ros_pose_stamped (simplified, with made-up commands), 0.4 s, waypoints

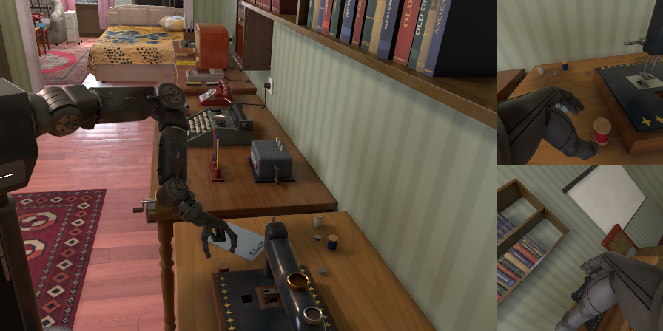R 407 -39 485, -3 100 -3, 100 3 -4, 81, tips 13 -10 103, 18 89 104, 3 90 105, -11 90 102, -24 88 86. L 435 447 62, 53 -22 -82, -38 -92 0, 54, tips 13 -6 104, 20 -72 105, 5 -73 105, -8 -34 56, -17 -33 50. Camera 1065 -145 741, -61 66 -44, 72 69 5
right_pose: {position: {x: 0.4074, y: -0.0388, z: 0.4849}, orientation: {x: -0.509, y: -0.508, z: -0.474, w: 0.508}}
right_gripper: {position: 0.0806}
right_thumb: {thumb_x: 0.0125, thumb_y: -0.0103, thumb_z: 0.1033}
right_index: {index_x: 0.0178, index_y: 0.0890, index_z: 0.1043}
right_middle: {middle_x: 0.0033, middle_y: 0.0896, middle_z: 0.1053}
right_ring: {ring_x: -0.0106, ring_y: 0.0899, ring_z: 0.1022}
right_little: {little_x: -0.0236, little_y: 0.0879, little_z: 0.0858}
left_pose: {position: {x: 0.4353, y: 0.4474, z: 0.0620}, orientation: {x: 0.936, y: -0.186, z: 0.292, w: 0.058}}
left_gripper: {position: 0.0539}
left_thumb: {thumb_x: 0.0128, thumb_y: -0.0059, thumb_z: 0.1043}
left_index: {index_x: 0.0200, index_y: -0.0716, index_z: 0.1050}
left_middle: {middle_x: 0.0052, middle_y: -0.0732, middle_z: 0.1049}
left_ring: {ring_x: -0.0083, ring_y: -0.0338, ring_z: 0.0559}
left_little: {little_x: -0.0173, little_y: -0.0325, little_z: 0.0502}

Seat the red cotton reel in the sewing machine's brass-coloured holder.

right_pose: {position: {x: 0.4075, y: -0.0388, z: 0.4850}, orientation: {x: -0.509, y: -0.506, z: -0.475, w: 0.509}}
left_pose: {position: {x: 0.4627, y: 0.4361, z: 0.0317}, orientation: {x: 0.933, y: -0.186, z: 0.303, w: 0.058}}
left_gripper: {position: 0.0384}
left_thumb: {thumb_x: 0.0128, thumb_y: -0.0140, thumb_z: 0.1044}
left_index: {index_x: 0.0200, index_y: -0.0627, index_z: 0.1050}
left_middle: {middle_x: 0.0052, middle_y: -0.0649, middle_z: 0.1049}
left_ring: {ring_x: -0.0084, ring_y: -0.0334, ring_z: 0.0560}
left_little: {little_x: -0.0177, little_y: -0.0323, little_z: 0.0502}
